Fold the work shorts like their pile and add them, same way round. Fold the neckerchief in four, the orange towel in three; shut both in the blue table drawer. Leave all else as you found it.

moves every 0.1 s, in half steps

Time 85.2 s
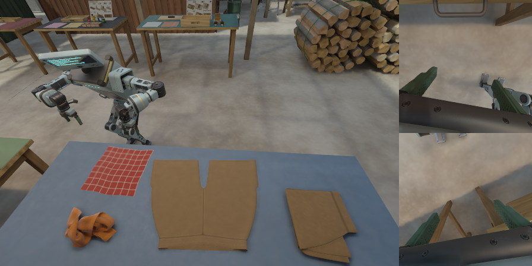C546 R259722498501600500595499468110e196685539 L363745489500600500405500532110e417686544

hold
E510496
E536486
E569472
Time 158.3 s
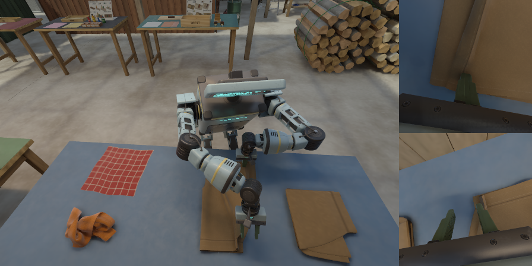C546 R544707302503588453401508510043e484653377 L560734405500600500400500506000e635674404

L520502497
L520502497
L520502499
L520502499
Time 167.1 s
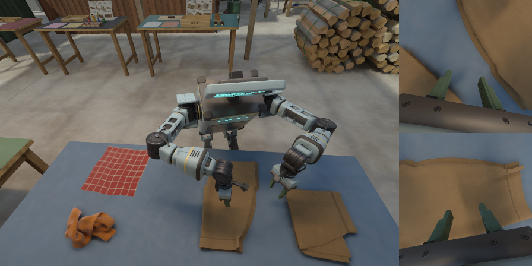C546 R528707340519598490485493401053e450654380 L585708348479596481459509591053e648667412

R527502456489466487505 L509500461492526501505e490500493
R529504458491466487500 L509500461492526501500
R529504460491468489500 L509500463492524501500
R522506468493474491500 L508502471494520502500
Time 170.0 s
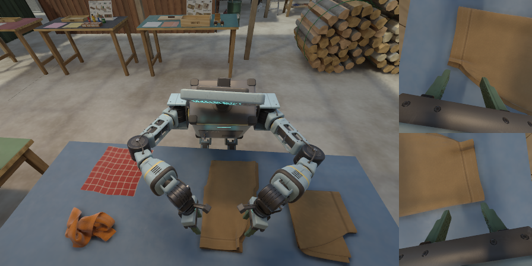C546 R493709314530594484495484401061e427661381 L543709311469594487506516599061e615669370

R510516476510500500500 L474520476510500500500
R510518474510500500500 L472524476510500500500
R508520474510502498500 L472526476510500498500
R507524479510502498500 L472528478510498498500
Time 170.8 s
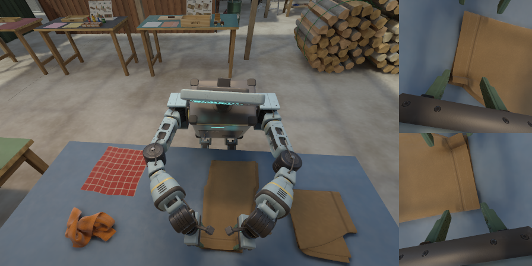C546 R496718305531595498494500400061e445668375 L533721303469595501506500600061e590673366

R496532490504500499500 L479536493504500499500
R497534492504500501500 L485538494504500499500
R505534495504500501500 L493536495504500499500
R520530497 L514524496
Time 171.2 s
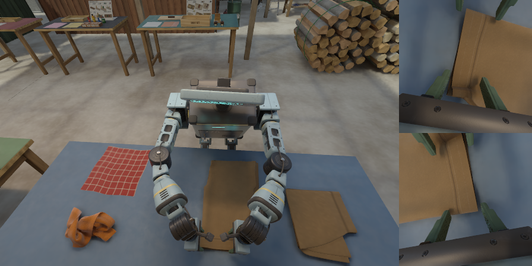C546 R495725303531595502495503400061e451672374 L529729301469595505506496600061e581676366

R534522497 L530512497
R534514499500500500500 L534504497
R524512500 L524502498
R512506498 L512500500
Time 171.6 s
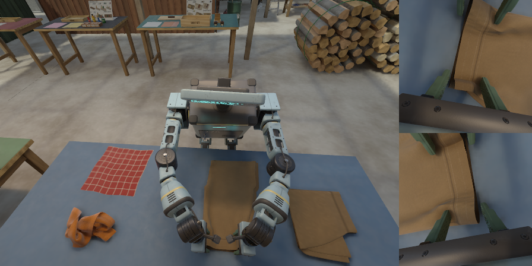C546 R502730303531595503495505400061e457674373 L535732301469595505506496600061e587678366

hold
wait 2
R500500500
hold
R500504500 L498502500
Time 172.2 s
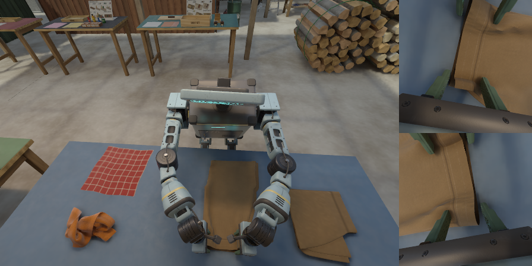C546 R503731303531595502494504400061e458674373 L536732301469595505506496600061e587678366

R502506500 L498506500
R502508500 L498508500
R504506499 L498508500
R504508501 L496508501
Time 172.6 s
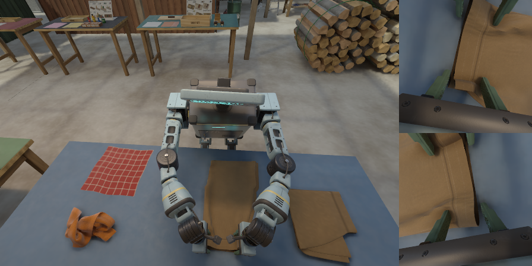C546 R503732303531595502494504400061e458675373 L535733301469595505506496600061e587678366

R502508502 L498508500
L498508500
R502508500 L498508498
L498508498
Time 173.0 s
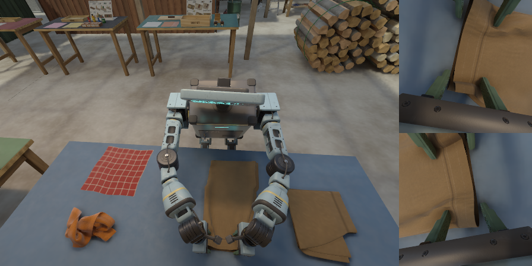C546 R503732303531595502494504400061e459675373 L534735301469595505506496600061e586679366

L498508500
L498508500502500500497
L496508501502500500496
hold
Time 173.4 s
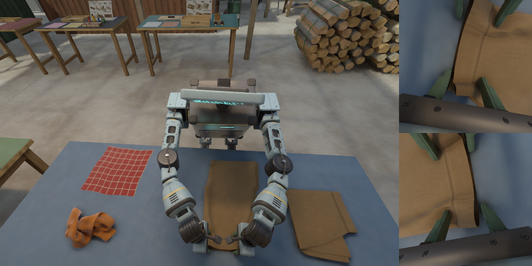C546 R503732303531595503495505400061e459675373 L534736301470595506506495600057e585679366

L498508498498500500503
hold
hold
hold
hold
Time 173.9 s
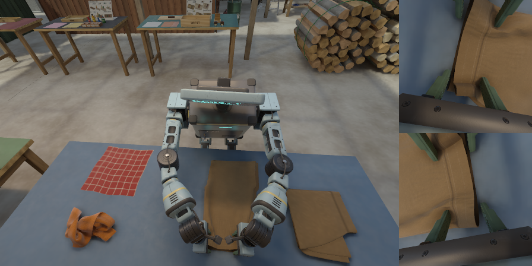C546 R503732303531595503495505400061e459675373 L534736301470595506506496600060e585680366

hold
L500508500
L504508499502500500500
L506510499
L506510499502500500500
L508508499502500500500
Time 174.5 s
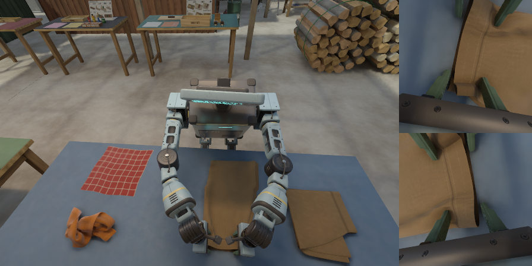C546 R503732303531595503494505400061e459675373 L534736301469595507506495600060e584679366

L508510497502500500500
L510510496
L512510496502500500500
L512512496
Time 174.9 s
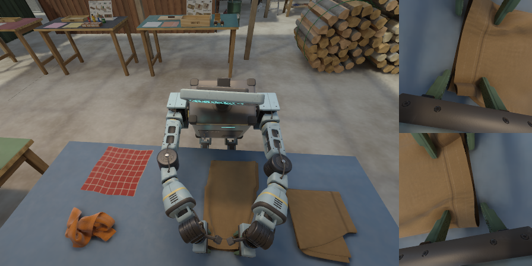C546 R503732303531595502494504400061e459675373 L535736301469595509507493600060e583679366

hold
hold
hold
hold
hold
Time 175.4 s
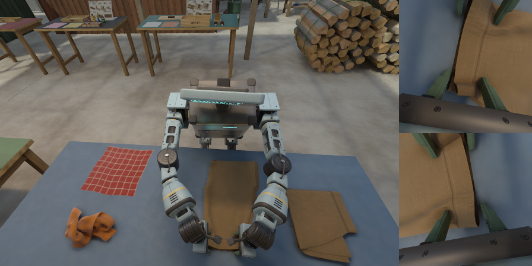C546 R503732303531595502494504400061e459675373 L535736301468594509507493600060e583679366

R500508500500500500493 L510512498501498496490
R501508504 L511512502501498496490
R501508504500500500492 L507512507502498498492
R501510506 L505512507
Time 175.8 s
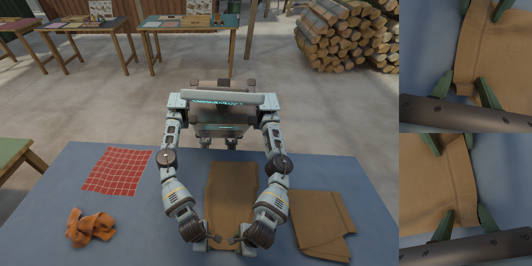C546 R504732304531595503495505400046e457675373 L536736302469595509506493600050e585680366

R501510506502500500490 L506512509504500499490
R499508508502500502490 L504512510
R499508506502500502494 L504512510504500497490
R499510508 L504510514506502497500
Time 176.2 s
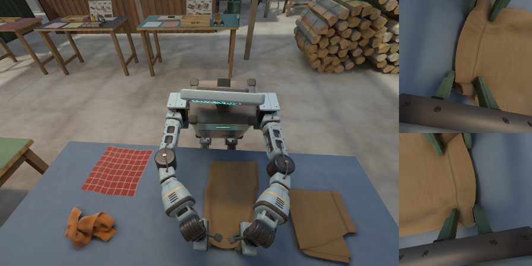C546 R504732306531595505495506400031e456675373 L536736303469595510506491599041e587680366

R499510506502500500493 L504510512506502499490
R499508506504500499500 L502510510506500499490
R499510506502500500493 L502510512504500499490
R499510508 L502510510504502499490
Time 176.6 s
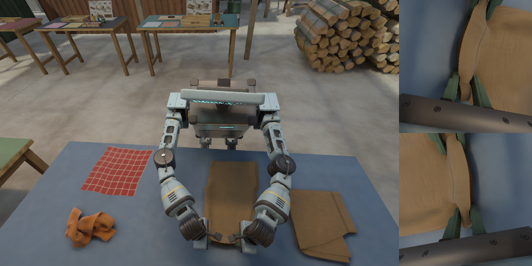C546 R504732307532595506495508400019e455675373 L537736305469594513507489599022e588681366

R497510509502500502491 L503508508502502500490
R497510509 L503508508502500498490
R499510508502498500495 L503510508502500498492
R499510508 L501510508
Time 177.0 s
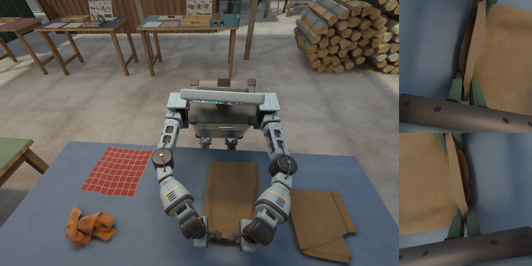C546 R504732309532595506496508400007e453675374 L537735307470594513507488599014e590681366

R499510506 L503510506500500500493
L503510504500500500493
L502510502502500500494
hold
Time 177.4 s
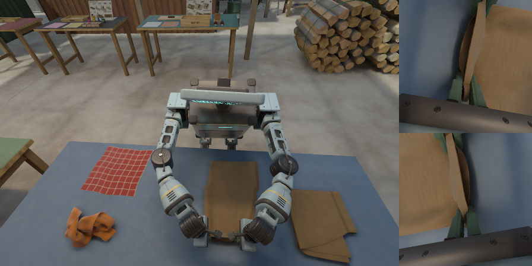C546 R504732309532595506496508400007e452675374 L537735307469594513507488599013e591681366

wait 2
L502510502500500498500
hold
L502512502
hold
R498512502
L502510502
hold
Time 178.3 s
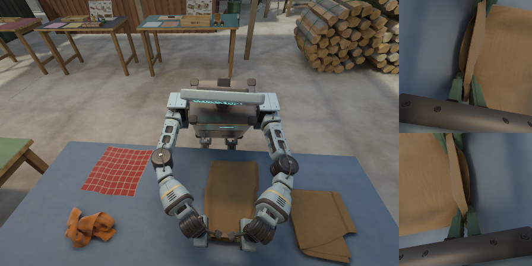C546 R504732309532595506496508400007e452675374 L537735307469594513507489599013e591681366

R498510502
hold
L502512502
hold
L502510502
hold
R498512502
hold
R498510502
L502512502
hold
hold
hold
R498512502 L502510502
hold
hold
hold
R498510500 L502512502
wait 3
R498512502 L502510502
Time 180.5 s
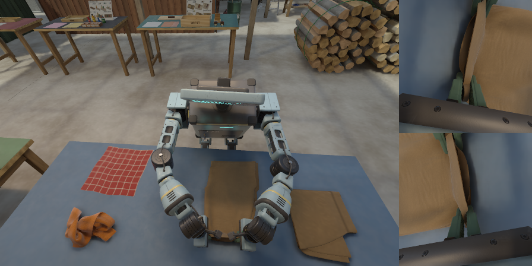C546 R504732309532595507496508400007e452675374 L537735307469594513507489599013e592681366

hold
hold
R498510502
L502512502
hold
hold
L502510502
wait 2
R498512500
L502512502
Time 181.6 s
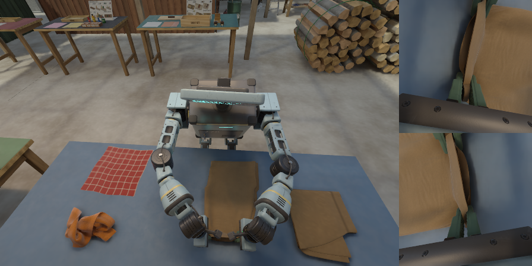C546 R504732309532595506496508400007e452675374 L537735307469594513507489599013e592681366

hold
R498510502
hold
hold
R498512500 L502510502
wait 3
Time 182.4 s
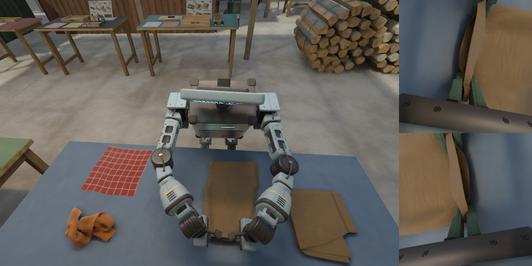C546 R504732309532595507496508400007e452675374 L537735307469594513507489599013e592681366

R499500504500502502500 L501500504500500498500
R500486510498502502500 L502486510498498498500
R501468516494502503500 L503468516494498499500
R501452520492502501500 L501450522492498499500
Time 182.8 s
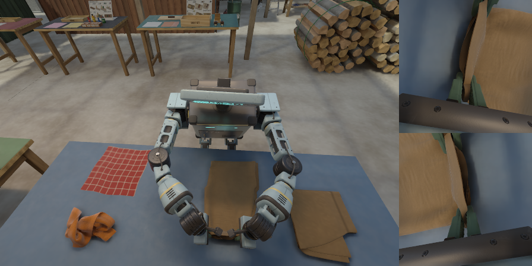C546 R504728311531595504495506400007e447673374 L537732309470595510506491599013e596681367

R500448524492502501500 L502446526490498500500
R500450526492502501500 L500448528490500500500
R503452530490500500500 L503452530490500502500
R503452532490500500500 L503452532490500502500e542478508
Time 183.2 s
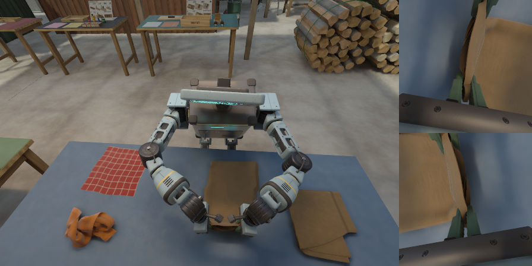C546 R504719316530595498494500400007e438666377 L537721314470595503506498600013e606677368

R503452534490500500500 L503452534490500502500
R503454534490500502500 L504454536490502500500
R502456536490500502500 L504458536490502500500
R502456538490500500500 L504458538488500502500
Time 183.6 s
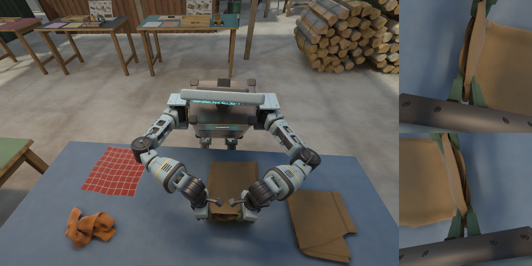C546 R505707325529595489494491401007e431660380 L537710322470595494506508600012e614673369

R502458540492500499500 L505460542490500502500
R504460540492500501500 L504462540490500502500
R503468532492500501500 L503470532492500501500
R502478524 L504480524496500501500
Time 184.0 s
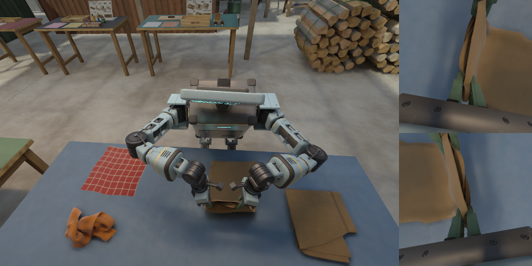C546 R506699333529594483494484402007e426655383 L538701331469594487506516599012e620670372

R500490512498500500500 L502490514498500498500
hold
hold
R500500500
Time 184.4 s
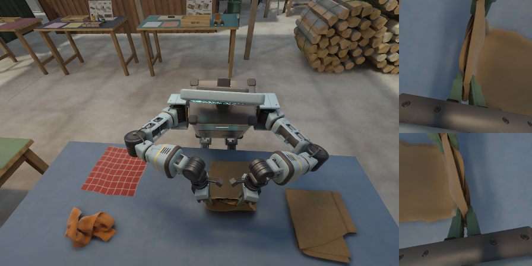C546 R506697334529594482494483402007e425654384 L538700332469594486506517598012e621669372

hold
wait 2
B499500500
B492500500
B480500500
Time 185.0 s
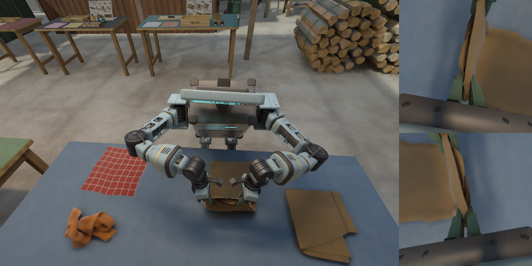C546 R506698336529594482494483402007e425654385 L538701334469594486506516598012e621669373

B466501500
B455501500
B446501500
B440501500
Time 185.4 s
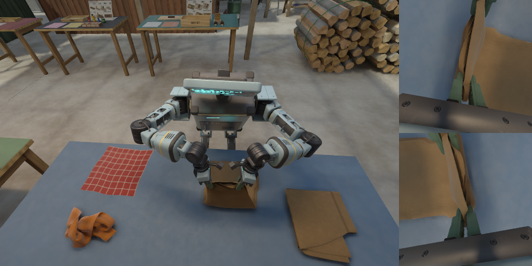C546 R508697354529594482494483402007e427654403 L540700352469594486506517598012e622669391

B438501500
B438501500
B442501500
B449501500
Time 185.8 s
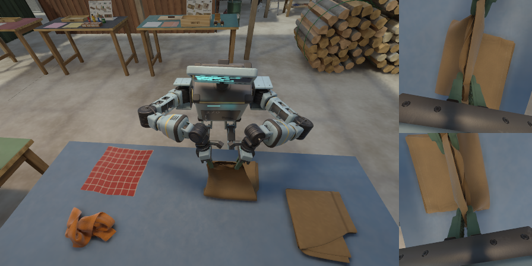C546 R510697384529594482494483402007e429654430 L542700382469594485506517598012e624669418

B458500500
B470500500
B483500500
hold
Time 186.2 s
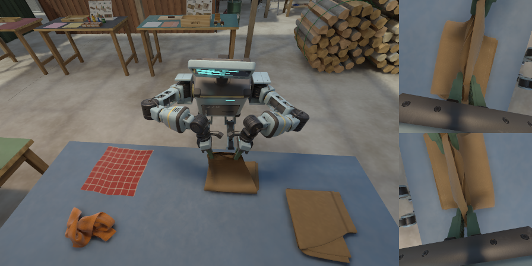C546 R510697396529594482494483402007e430654444 L543700394469594485506517598012e625669432

hold
hold
hold
hold
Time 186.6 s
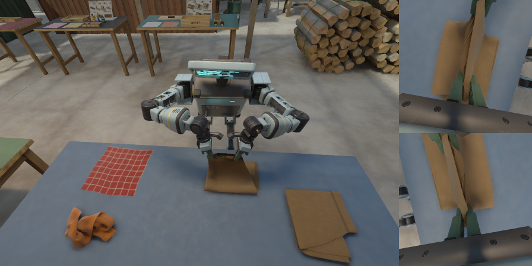C546 R510697394529594482494483402007e430654444 L543700392469594486506517598012e625669432

hold
hold
R501506508496500501500 L501506508496500501500
R501514520492500499500 L501512520492500501500
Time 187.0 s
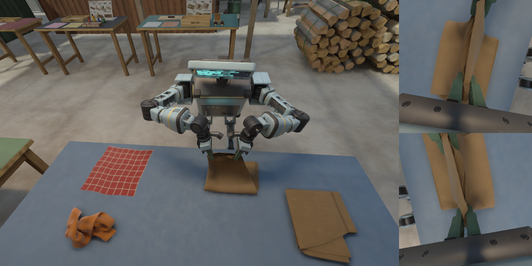C546 R511698396529594480494481402007e429654444 L543701394469594484506519598012e626670432

R501522530486500500500 L503522530486500502500
R502528536482498501500 L504528536482500503500
R504532540480498499500 L504532538482500501494
R504534540480500499500 L504532536480500501495
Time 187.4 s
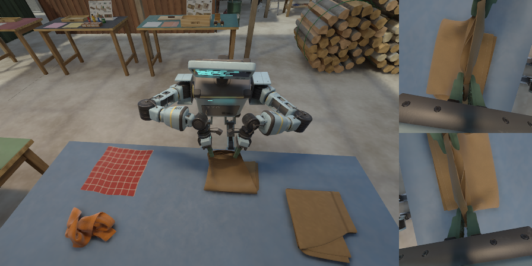C546 R511705404529590468494468405007e424656447 L543707401468590471505532595010e632673435

R502536536480500499500 L504534536480500503495
R503538534480498501500 L503536534480502503500
R503540534482498501500 L503538532482502503500
R501540532484500501500e496516501 L503538530484500503500e510516511
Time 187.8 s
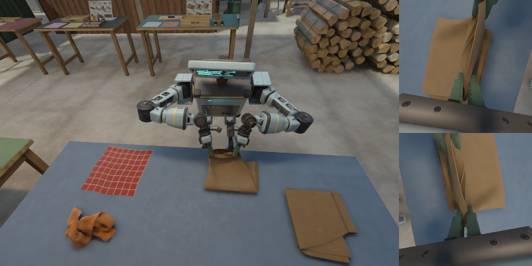C546 R512712410528585456495456410007e421660448 L544714408467585460505544590010e637679438

R501542530484500501500e500520498 L503540530484500501500e512524510
R503544530482500501500e503530495 L502542528482500501500e510534511
R504546528482500501500e505536493 L502544526482500503500e510538513
R504544526484500501500 L502542524484500503500
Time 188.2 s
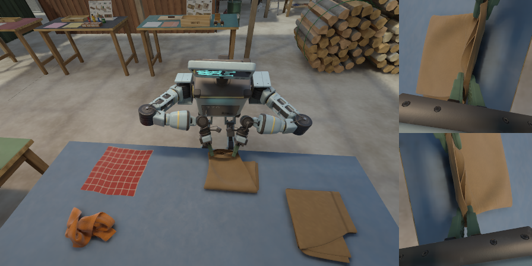C546 R512723417528578444495443418007e422665447 L545725415466578448504557582010e639685441

R501534520488498500500 L501534518488500502500
R500524514490500500500 L500524512490500502500
R499514506 L499512506
hold
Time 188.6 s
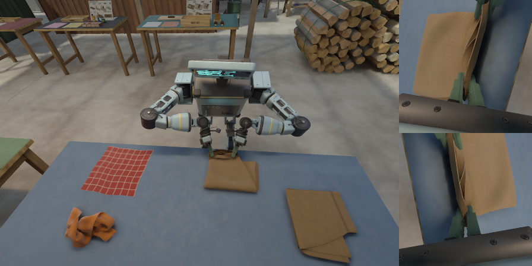C546 R512728420527575440495439421007e422672446 L545729417466575443504561579010e639691443

hold
L500500500
hold
R502500500500498500517 L500500500500500500516
hold
R500500500500500500500
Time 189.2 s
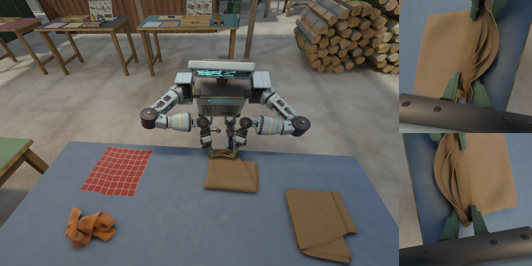C546 R513728419528575440496439421023e422672446 L545729417466575443504561579026e639691443

hold
hold
hold
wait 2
R499500508504500499500 L501500508504500499500
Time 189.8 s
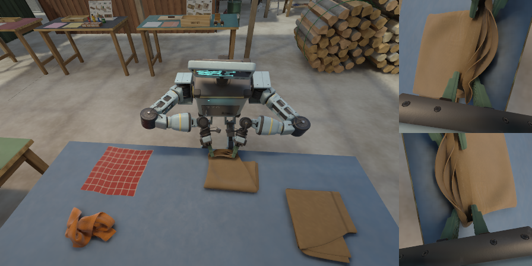C546 R513728419528575440496439421024e422672446 L545729417466575443504561579026e639691443

R499500518512500500503 L503500518512500498504
R500498528518500499500 L504500528518500497500
R500498536524500500504 L504500536524500496500
R501498542527502502500e502480498 L505498542526500496500
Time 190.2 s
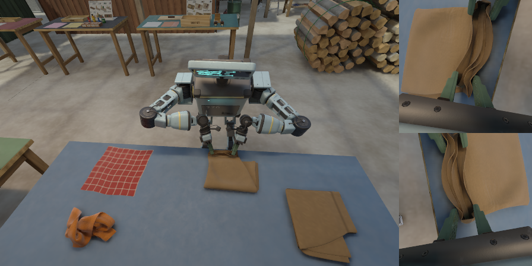C546 R513728426528583452495451413031e422670447 L545729424467583455505549587030e639689442

R501494544527502502503e506476497 L507494543526500496504
R501492542527502502500 L507492541525498494500
R497486535525502504507 L506486536525498492506
R488464516519502507500 L510466515519496491500e492462487
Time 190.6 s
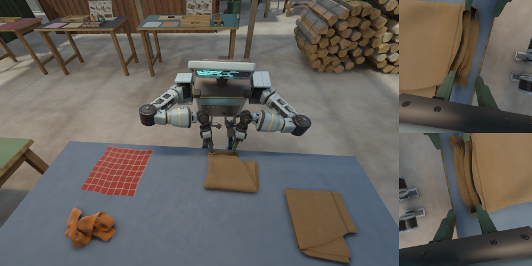C546 R512725435525591468495468405041e423665446 L546726432471591471506531595040e638686440

R480444499516502510504 L518446497513496490505
R478434487511504508500 L524436486510498488500
R479434481509502509506 L527436481508498489506
R477440471509502509500 L532440473508496489500
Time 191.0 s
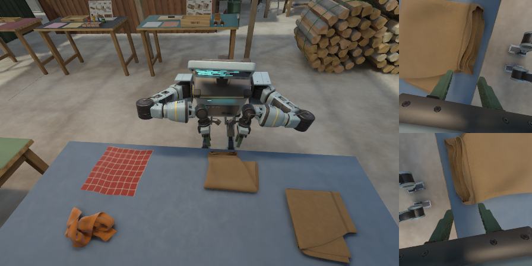C546 R508711432519595476495476403051e421656449 L552712429479595478506524597051e638675439

R478450461510502511505 L535448466510496488505
R480466449509502509500e507474503 L537464452509498491500
R480478440509502509504e510488496 L535478442509498491504
R481486434507502507500e511494494 L532484434507498493500
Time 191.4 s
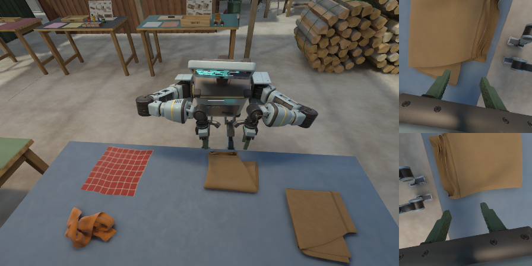C546 R503703421513598483495483402060e422651449 L560705418486598484506517598060e640670440

R483490432505502505503e515496492 L526488431505500493503
R483492432505502505500e520504487 L523490429505500493500
R485492433505500505503e524504484 L521490428505498493503
R487496433505500505500e526502484 L519494428503498493500
